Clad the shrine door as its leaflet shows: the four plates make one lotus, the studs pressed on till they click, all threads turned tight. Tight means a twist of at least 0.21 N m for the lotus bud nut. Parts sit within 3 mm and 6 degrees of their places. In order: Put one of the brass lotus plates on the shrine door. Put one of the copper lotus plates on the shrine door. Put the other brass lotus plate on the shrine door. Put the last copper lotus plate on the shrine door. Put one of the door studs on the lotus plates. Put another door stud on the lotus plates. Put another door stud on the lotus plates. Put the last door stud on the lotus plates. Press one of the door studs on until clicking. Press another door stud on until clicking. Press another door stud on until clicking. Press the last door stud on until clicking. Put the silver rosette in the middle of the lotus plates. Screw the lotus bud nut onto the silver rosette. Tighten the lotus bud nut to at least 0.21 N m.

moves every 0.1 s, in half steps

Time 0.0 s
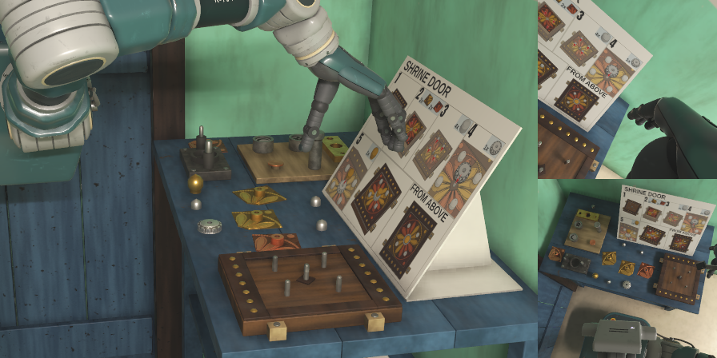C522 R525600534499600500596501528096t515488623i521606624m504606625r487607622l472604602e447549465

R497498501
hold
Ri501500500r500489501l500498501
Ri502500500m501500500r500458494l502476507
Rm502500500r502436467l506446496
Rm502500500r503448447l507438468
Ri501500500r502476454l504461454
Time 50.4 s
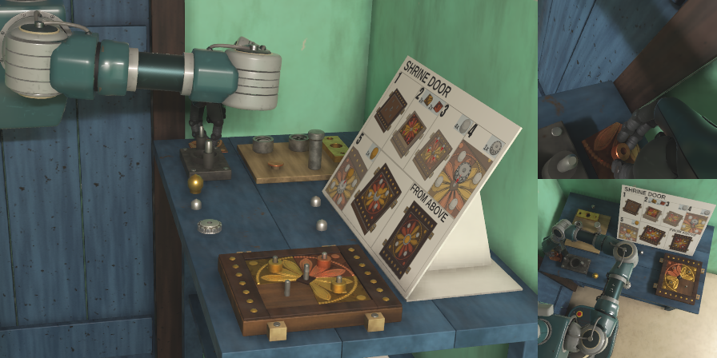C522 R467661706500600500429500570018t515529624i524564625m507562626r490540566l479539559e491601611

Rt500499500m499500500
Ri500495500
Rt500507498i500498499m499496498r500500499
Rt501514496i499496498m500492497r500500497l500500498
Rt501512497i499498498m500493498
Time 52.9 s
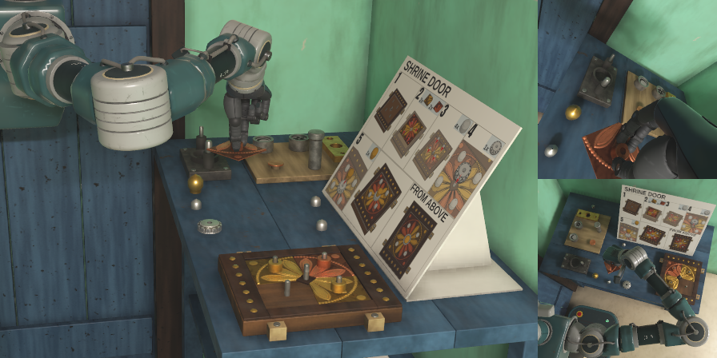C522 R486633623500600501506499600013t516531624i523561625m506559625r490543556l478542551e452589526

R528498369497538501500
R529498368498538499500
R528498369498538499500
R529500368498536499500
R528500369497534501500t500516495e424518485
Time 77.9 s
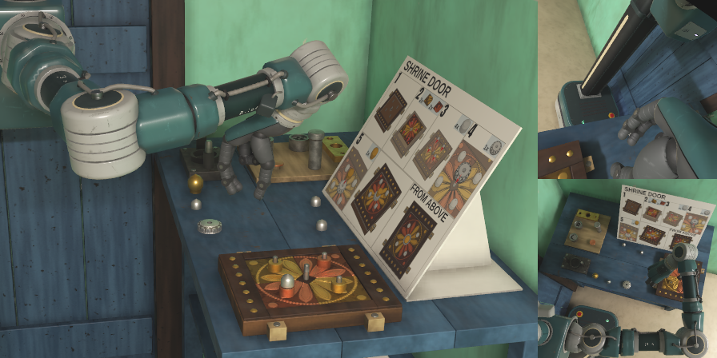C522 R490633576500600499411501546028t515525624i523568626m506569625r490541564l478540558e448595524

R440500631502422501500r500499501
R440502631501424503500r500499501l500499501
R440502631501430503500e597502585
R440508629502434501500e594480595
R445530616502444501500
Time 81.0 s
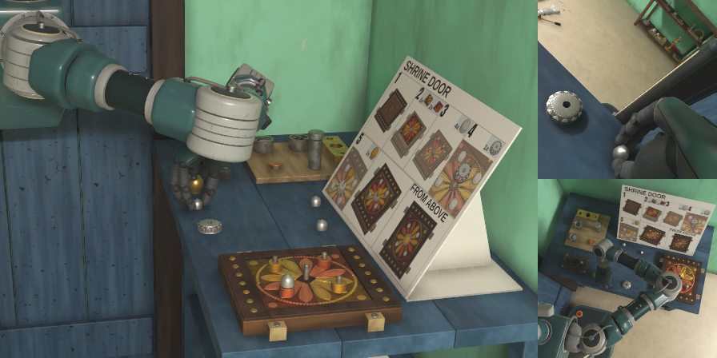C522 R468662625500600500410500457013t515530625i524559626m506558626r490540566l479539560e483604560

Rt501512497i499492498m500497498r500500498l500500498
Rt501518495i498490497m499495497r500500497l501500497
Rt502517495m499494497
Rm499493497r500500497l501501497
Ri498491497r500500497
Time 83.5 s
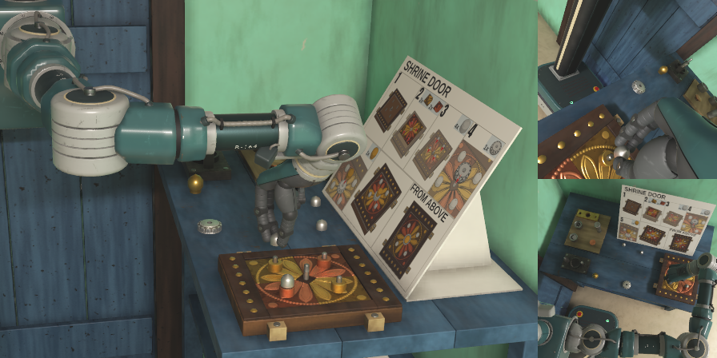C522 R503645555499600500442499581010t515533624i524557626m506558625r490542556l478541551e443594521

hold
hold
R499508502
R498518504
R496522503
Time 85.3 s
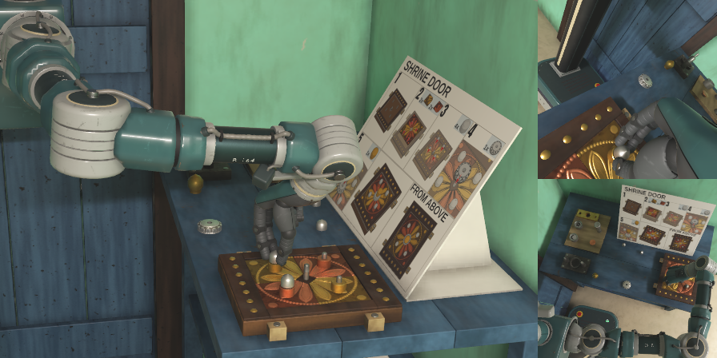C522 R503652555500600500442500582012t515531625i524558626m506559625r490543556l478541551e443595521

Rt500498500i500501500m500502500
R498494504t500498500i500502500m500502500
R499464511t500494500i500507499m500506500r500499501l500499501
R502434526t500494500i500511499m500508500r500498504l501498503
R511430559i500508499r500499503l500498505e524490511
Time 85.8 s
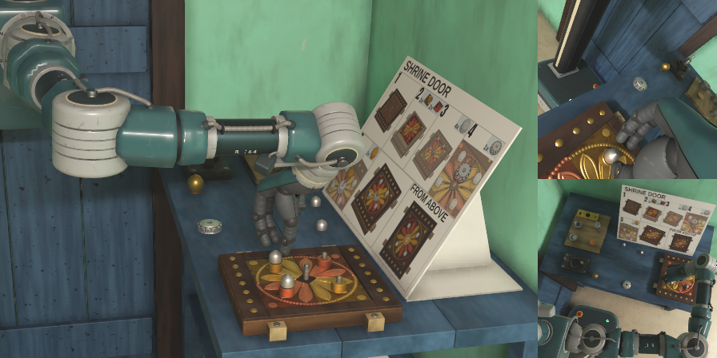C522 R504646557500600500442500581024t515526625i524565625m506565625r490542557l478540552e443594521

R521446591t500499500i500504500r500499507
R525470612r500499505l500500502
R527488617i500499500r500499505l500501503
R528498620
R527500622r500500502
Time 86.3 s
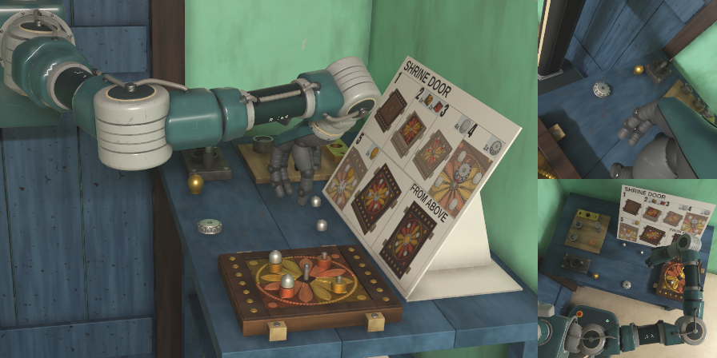C522 R510639584500600500442500581028t515525625i524569625m506568625r490540565l478540557e457594529

R527498622l500500501
R527498622
R528500620
R526504619l501500501e564478570
R524516611l501499501e556478569
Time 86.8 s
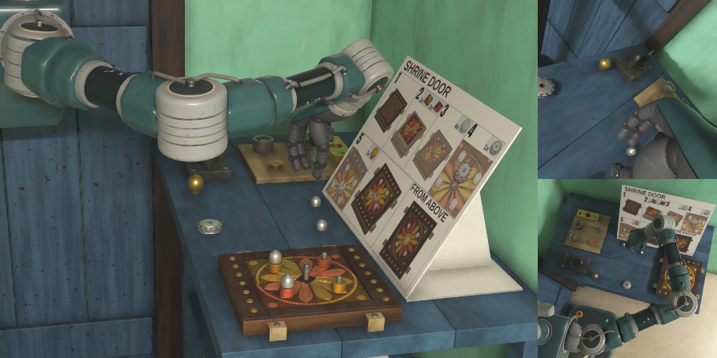C522 R518639615499600500442500581028t515525625i524568625m506568625r490540566l478540558e474595545

R522530597e548498567
R516546575e533518552
R511548551
R503532524
hold
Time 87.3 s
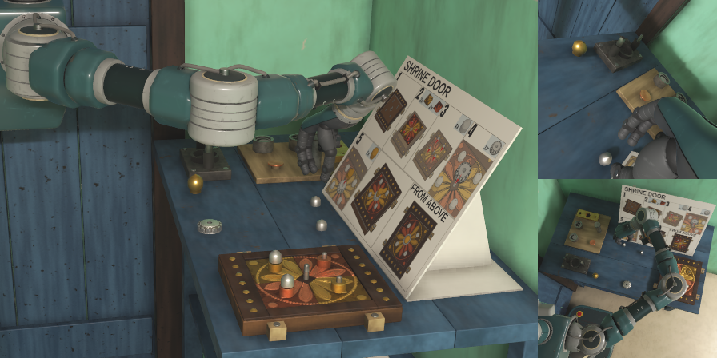C522 R522649633499600500442500581028t515525625i524568625m506568625r490540566l479539559e482597558

R497500501
hold
R499502502
R498518504
R500538504
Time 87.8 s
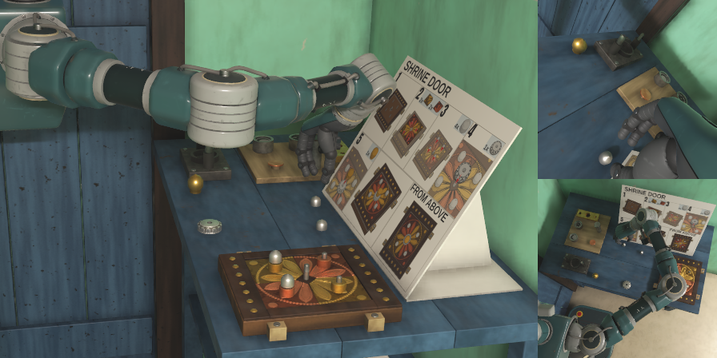C522 R522650633500600500442500581028t515525625i524568625m506568625r490540566l479539559e482597558

R500550504
R500550504
R496542503
R497530501
R497516501
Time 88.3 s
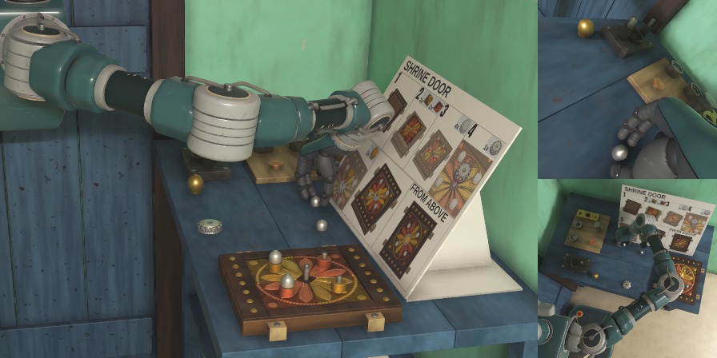C522 R522662633500600500442500581028t515525625i524568625m506568625r490540566l479539559e482603559

hold
hold
Rt500506499i500496500m501496500
hold
Rm500496500
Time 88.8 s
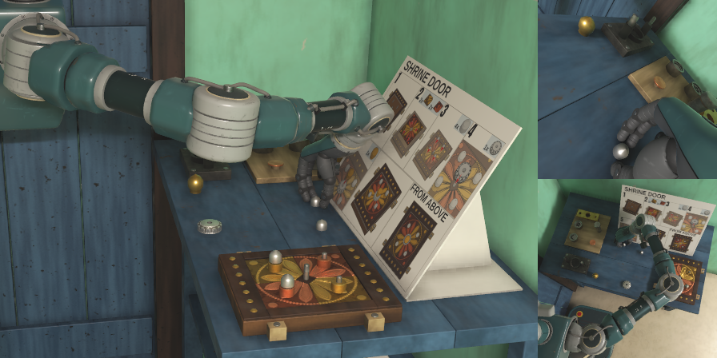C522 R522662633500600500442500582023t515527624i524565625m507565625r490540566l479539559e482603559

Rt500505500i500496500m500495500
Ri500496500
Rt500505500m500495500
Rt500506500i499496500m500495500
Rt500507499i500496500m500495500
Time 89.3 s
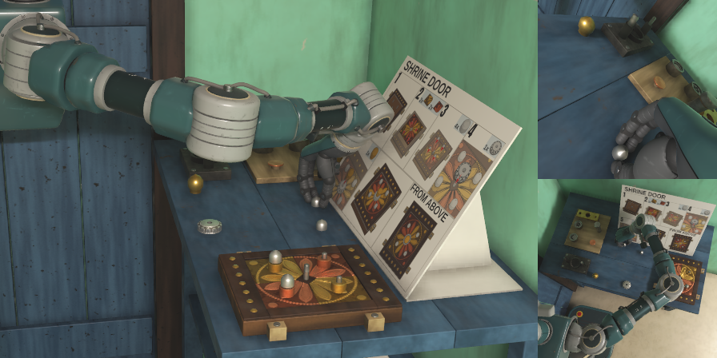C522 R522662633500600500442500582015t515529625i524560625m506558625r490540566l479539559e482603559

Rt500508499i500496500m500495500
Rt500504499i500495500m500495500
Rt500506498i499499499m500499499
Rt501512497i499497499m499497498r500500498l500500499
Rt501518495i499496498m499495497r500500497l500500497
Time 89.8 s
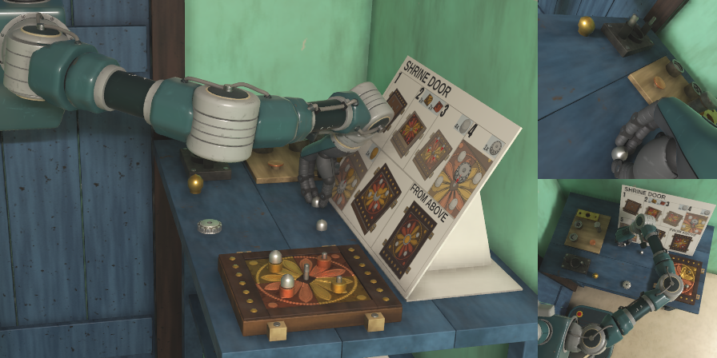C522 R522662633500600500442500582012t515530625i524558625m506556625r490540565l479539559e482603559

Rt501518495i499494498l501500497
R496498500m500494497r500500497
R496490500i498493497m500493497r500500497l501501498
R496466498l500500498e498480495
R498432492r500500497l500500498
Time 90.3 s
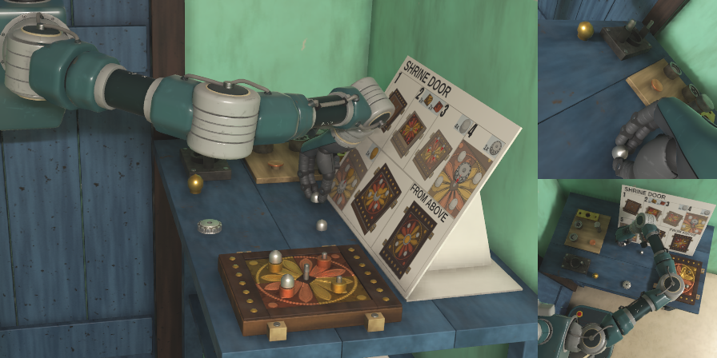C522 R522658633500600500442500581010t515532624i524558625m506556625r490540561l479539555e482601559

R498412467r500500497l500500498
R498414433
R498436401r500501497l500501498
R496468382e457484437
R498490371e455488441
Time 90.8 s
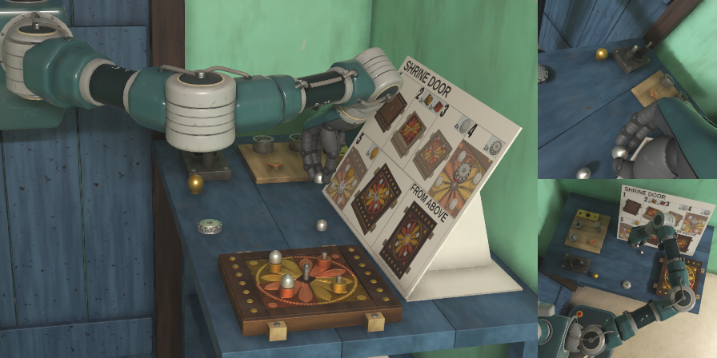C522 R522642610501600501442500582010t515532624i523558625m506556625r491541557l479540552e475595547

R497498368r499501499l500501499
R497498368
R497500368
R497500373r500502499l500501499
R497500377
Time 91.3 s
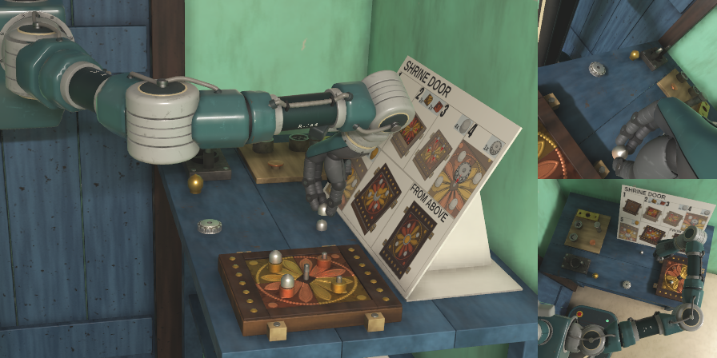C522 R522642576500600501442499582010t515532624i523558625m506556625r490542556l478542551e464594534

R496504391e480496482
R496512411e488494489
R498514442497500501500e495500497
R498508474
hold
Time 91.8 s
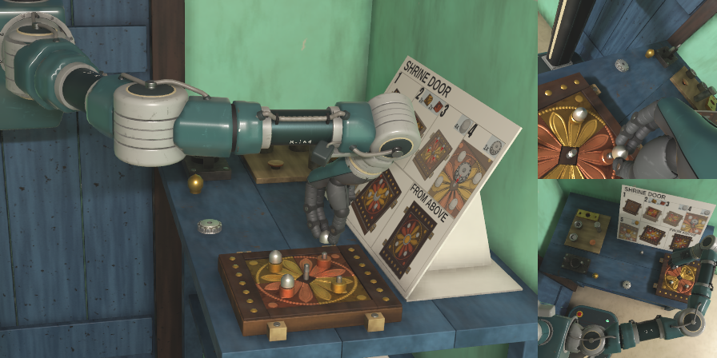C522 R522645560500600500442500582010t515532624i523558625m506556625r490543556l478542550e460594531

hold
hold
hold
R496508503
R495516504
R495520504
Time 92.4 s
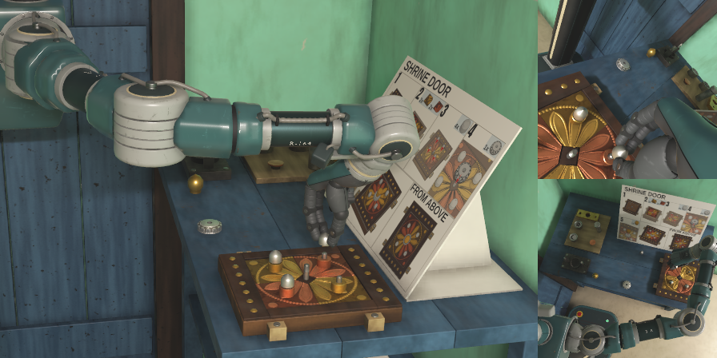C522 R522647560500600500442500582010t515532624i523558625m506556625r490543556l478542550e460595531

R498518504
R499516502
R497514501
R497510501
R496508503
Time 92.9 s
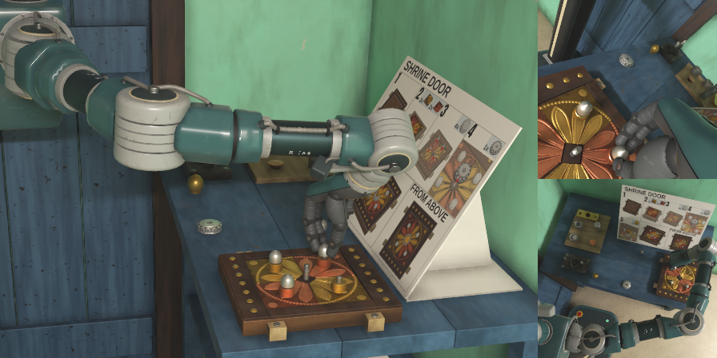C522 R522651560500600500442500582010t515532624i523558625m506556625r490543556l478542550e460596532

R496506503
R497506501
hold
hold
Rt501511497i499494498m500495497
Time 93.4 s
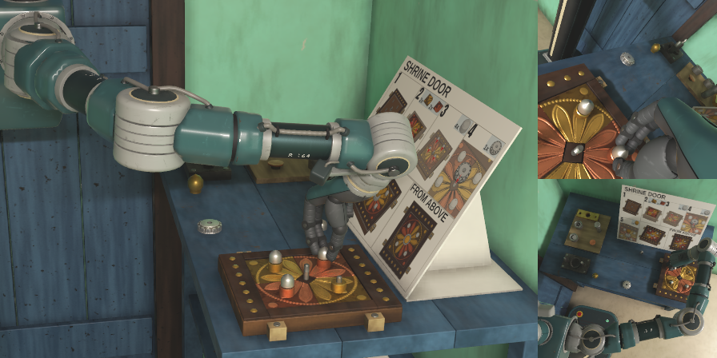C522 R522652560500600500442500582010t515532625i523558625m506556625r490543556l478542550e460596532

Rt500504499i500498499m500498499
Rt500499500i500501500m500501500
Rt500499500i500502500m500501500
Rt500498500i500502500m500502500
R500494504t500498500i500502500m500502500
R507466520t500495500i500505500m500508500r500499501l500499501
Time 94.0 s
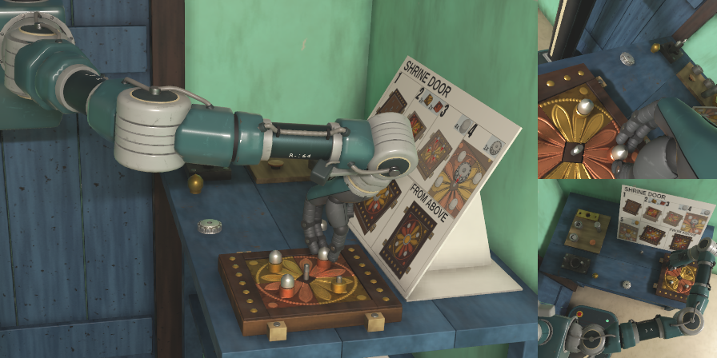C522 R523652561500600500442500582016t515528625i524561625m506559625r490543556l478542550e460596532

R520438538t500494500i500507500m500510500r500499502l501497503
R549444565t500497499r500498506l500499504
R566470588r500499504l501498504e572492572
R536492613t500501500r500497504l501499505e549496552
R487498623r500499505l501499504e514500517
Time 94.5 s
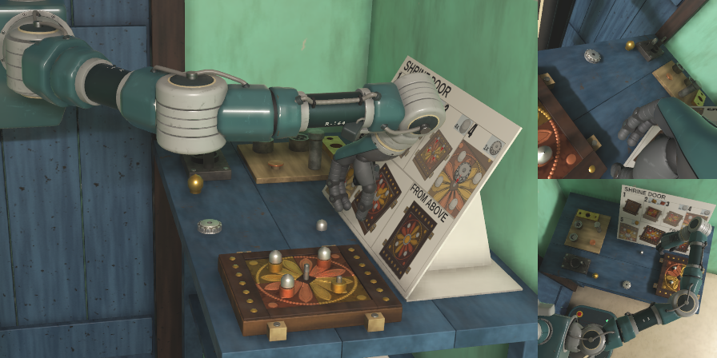C522 R533643582499600499442500581028t515525624i524568625m506568625r490540562l479539556e472594543

R452502622l500500503e497504496
R446510614e500508500
R461528597r500500502l500500501e507514508
R479538575r500500501e514516517
R490528543e509512512
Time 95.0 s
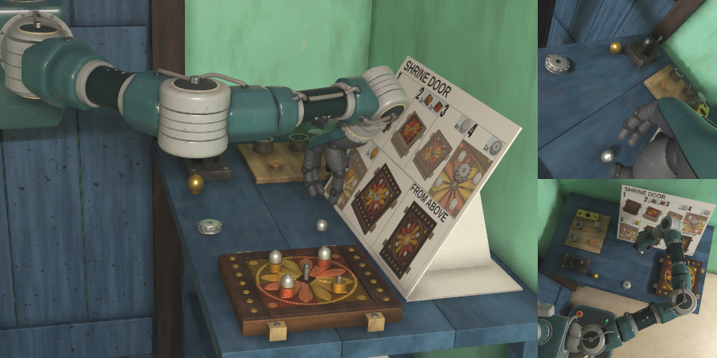C522 R524648606500600499442500581028t515525625i524568625m506568625r490540566l479539559e473596544

R494510515l500500501e503506504
Re500502500
hold
hold
R500520504
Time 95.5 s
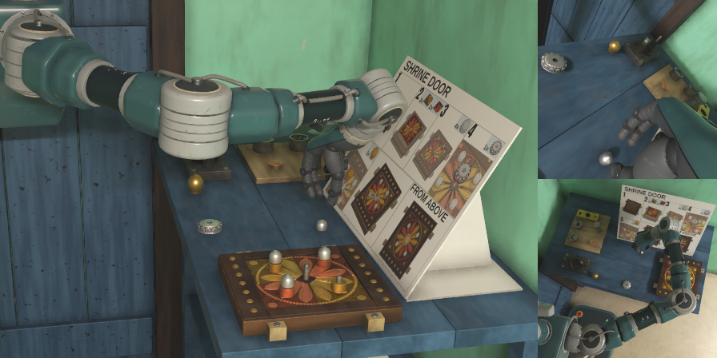C522 R523649607500600500442500582028t515525625i524568625m506568625r490540566l478539560e473596545

R500540504
R500552504
R498550504
R499540502
R497530501
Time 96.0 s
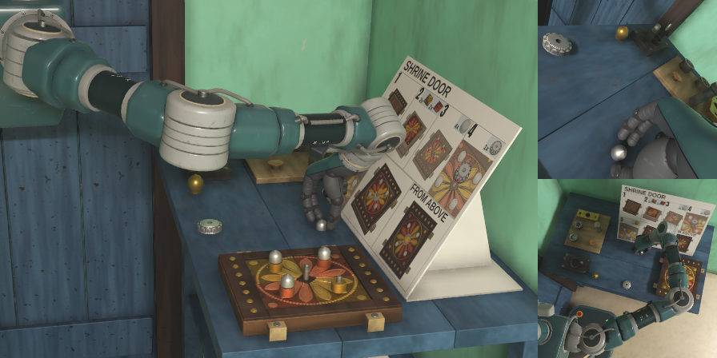C522 R524661607500600500442500582028t515525625i524568625m506568625r490540566l478539560e474601546

R497514501
hold
R497504501
hold
Rt501503500i500499500m500498500
R496502503t500505500i500497500m500495500
R496500503
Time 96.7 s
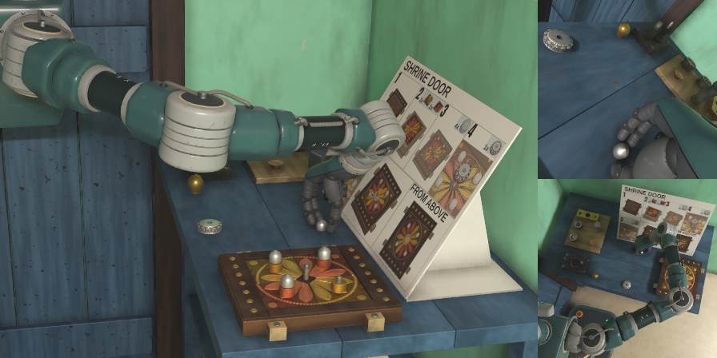C522 R524662607500600500442500582025t515526625i524566625m506565625r490540566l478539560e474602546

Rt500506499i500496500m500495500
Rt500506499i500496500m500495500
Rt500506499m500495500
Rt500504500i500496500m500495500
R497500501t500501500i500496500m500495500
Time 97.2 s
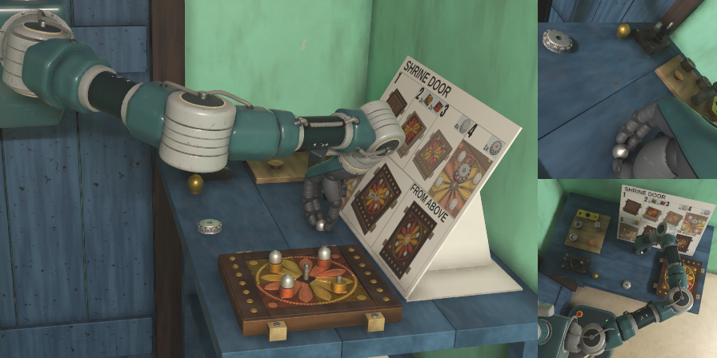C522 R524662607500600500442500582014t515531624i524561625m506559625r490540566l478539560e474602546

Rt500498500i500496500m500501500
Rt501505499i499499500m500498499l501500499
Rt501511497i499498499m500497498r500500497l501500498
Rt502516495i499496498m500493497l501500497
Ri499495498r500500497
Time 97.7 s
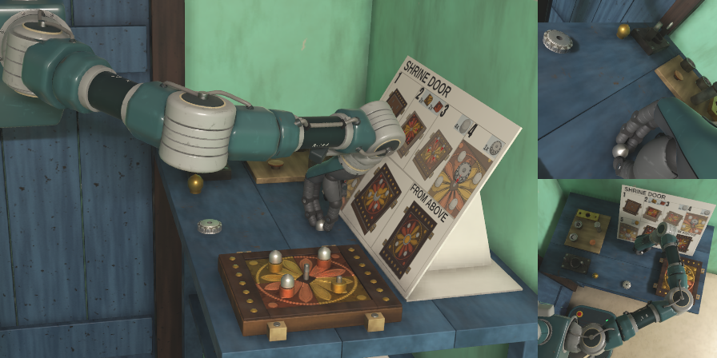C522 R524662607500600500442500582011t515533624i524561625m507558625r490540564l479539557e474602546

Rt501513496i499493498r500500497l501500497
R497498501r500500497
R497492501r500500497l500500498
R497478501r500500497l500500498e501486498
R498450495t501508498i499495498m499496498l500500498
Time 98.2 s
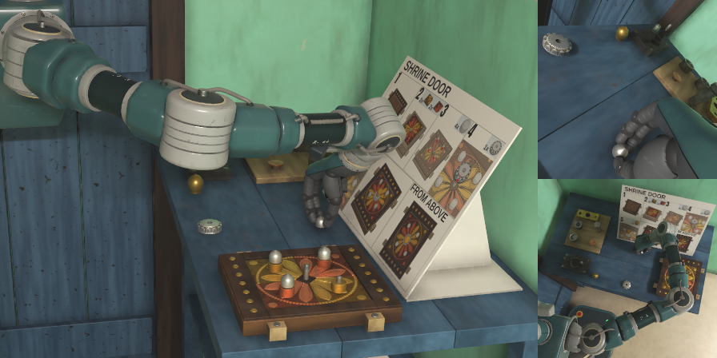C522 R524659607500600500442500582010t515534624i524561625m507558625r491540560l479539554e474601546

R500426484500502500500r500501497l500501498
R501416457500504500500l500501498
R500424429500506500500m500496499
R501450402500508500500
R503478387500510500500t501510498r499501499l500501499e466488463
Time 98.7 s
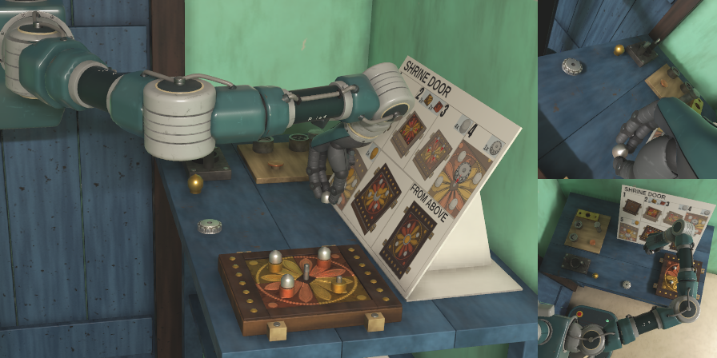C522 R525643590500600500446500584011t515533624i524561625m506557625r491540557l479540552e469595539

R503496378500510500500t501511497e464494466
R503498378500510500500e470496472
R502498380497510501500i499494499m500495498r500502499l500501500e477496480
R502498380497510501500t500511496i499494498
R502500385498508499500t501513496i498492498m500494497
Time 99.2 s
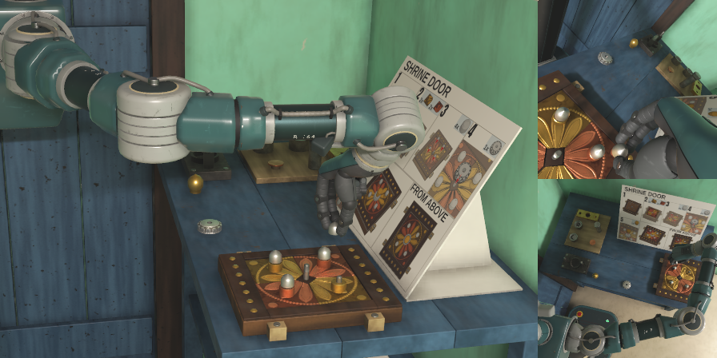C522 R526643559500600500454500589010t515534624i524561625m506557625r490543556l478542551e461593532

R501502394498508499500
R500508413
R500514434
R499510465
hold
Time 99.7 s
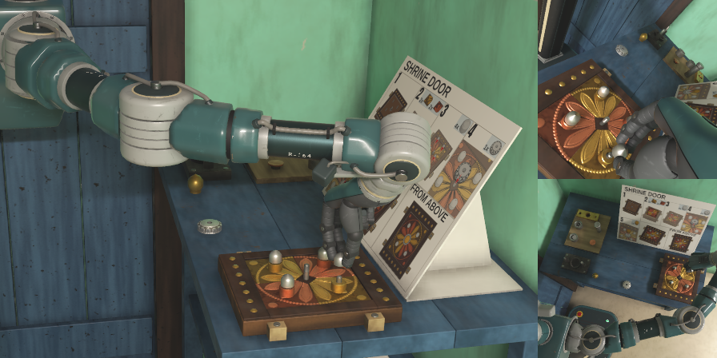C522 R527645541500600500457500590010t515533624i523561625m507557625r490543556l478542551e462595533

R496498503t500508497i500495498m499496498
hold
R497500501500502500500
R498508504t501509498m500497499
R498516504
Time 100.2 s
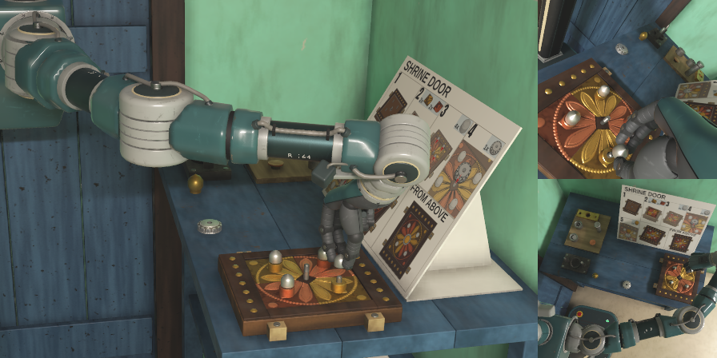C522 R527646541500600500457500590011t515533624i524560625m506557625r490543556l478542551e462595533

R498518504
R498518504
R498516504
R496514503
R496510503
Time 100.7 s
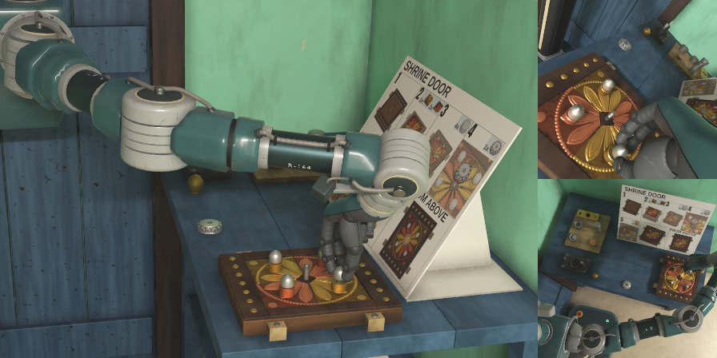C522 R528651541500600500457500590011t515533624i524560625m506557625r490543556l478542551e462597533

R496508503
R496506503
R496504503
R497502501
hold
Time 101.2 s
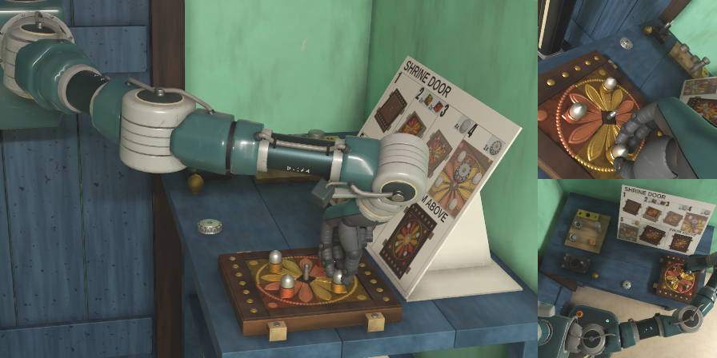C522 R527652541500600500457500590011t515533624i524560625m506557625r490543556l478542551e462597533

Rt501510497i498495498m500496498
Rt501512496i498494498m500495498
Rt501509497i499495498m500496498
Rt500503500i500498500m500499500
R496500503500498500500t500499500i501500500m500501500
Rt500498500i500501500m500502500
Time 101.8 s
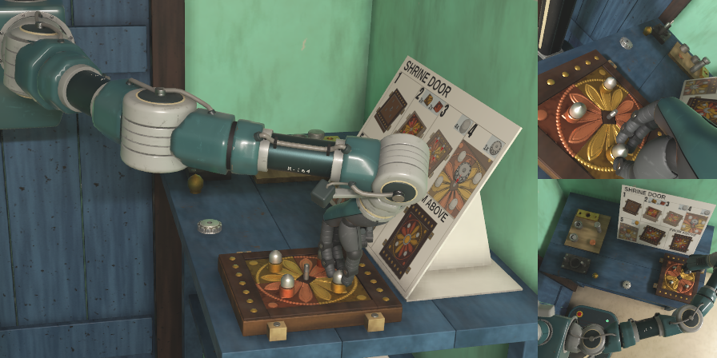C522 R527652541500600500457500590012t514532624i524561625m506557625r490543556l478542551e462597533

R497500501500500500500t500498500i500502500m500503500
Rt500498500i500503500m500503500
R496494503t500498500i500503500m500503500
R496468503i500502500m500505500r500499502l500499501
R496446503r500497503l500500503
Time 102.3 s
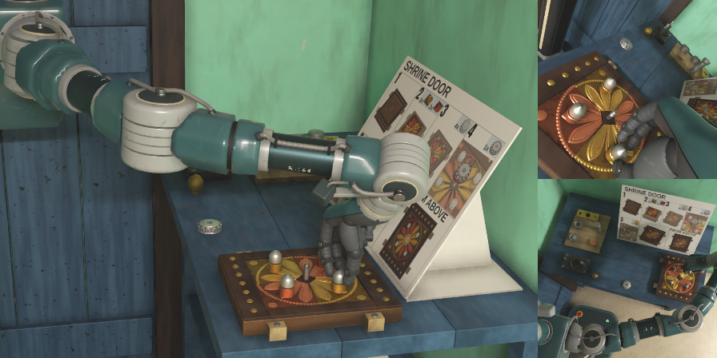C522 R528651541500600500457500590019t514529624i524565625m506562625r490543556l478542551e462597533

R496456503r500498506l500499503
R496482503t501500500r500499504l501498506
Rr500500503
Rr500501504l500500503
R496498507t500502500i499498500m500498500r500500505l500500503
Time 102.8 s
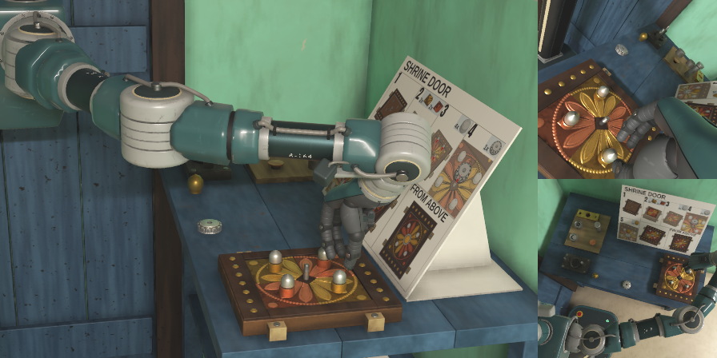C522 R527645541500600500457500590020t515529624i524565625m506565625r490541562l478539558e462595533

R490498526t500504500i499496500m500496500
R486500547t500504500m500496500e484494487
R482500558t500504500i500496500m500496500
R482500561t500504500i500496500m500496500
R481500560500500500500i500496500m500496500
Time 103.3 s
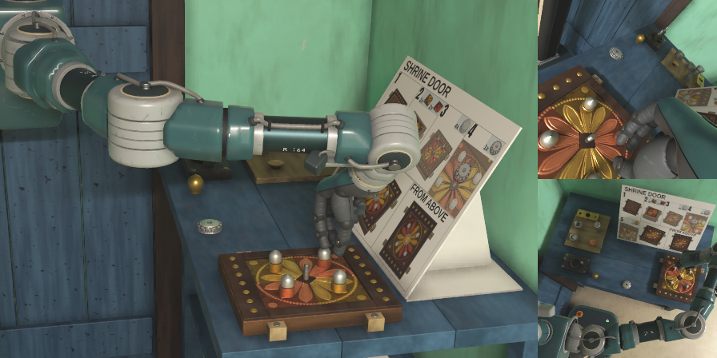C522 R525645552500600500457500590010t515534624i523560625m506559625r490540566l478539560e458594530

R483502557t500504500i500496500m500495500
R487512536t500504500i500496500m500495500
R494522515t500504500i500496500m500495500
R497528501t500504500i500495500m500495500
R497528501t500504500i500495500
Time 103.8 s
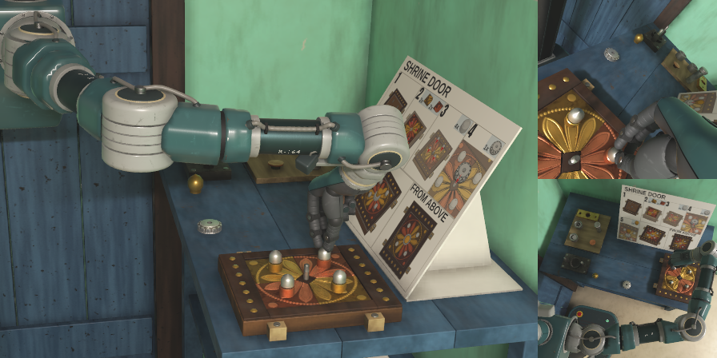C522 R523649560500600500457500590000t515539624i524554625m506552624r490540566l478539560e457596529

R496522498t500504498i500498499m500499499r500500499l501500499
R497518496t500507497i499498498m500499499r500500498l501500498
R497500496r500500497
R491478495i499499499l500500498
R460468490t500505499
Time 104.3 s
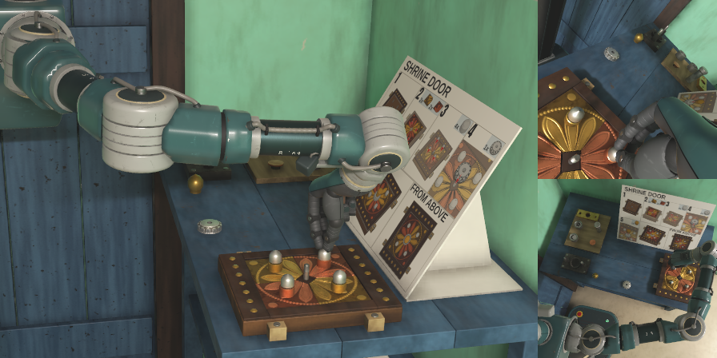C522 R522648559500600500457500590000t515542623i523552624m506551624r490540564l479539558e457596529

R426470485t500504499m500499500r500500499l500500499
R406486480t500505498i500498499l500500499
R410504480t501507498i500497499m500498499r500501499
R445518488t501507497m500497498r500501499l500500499
R480524496t501508497i499496499m499496498r500501498
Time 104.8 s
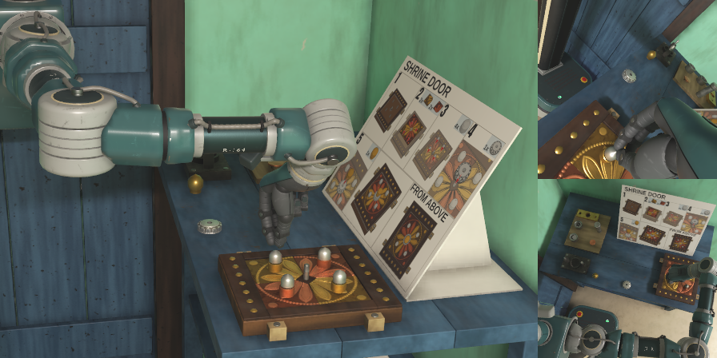C522 R504646554500600500457501590000t516543623i524552624m506551624r490541562l479539557e439594519

R499528502t501509496l500501499
R499528502t500501500i499499500m500500501r500500497l501501498
R497522501t500502499i499498499m500500501
R500516500r499500500
R500498500l500500501
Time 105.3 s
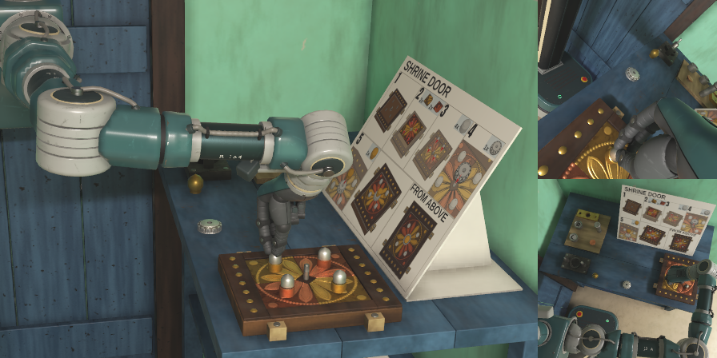C522 R503650555500600500457500590000t516542623i524552625m506548622r490541560l479540554e439594519

R501478494r500500502l500499502
R508468465
R514470433t500504499
R518488414t500506498i500497499m500499499
R518504417t500507498i499497499m500498499
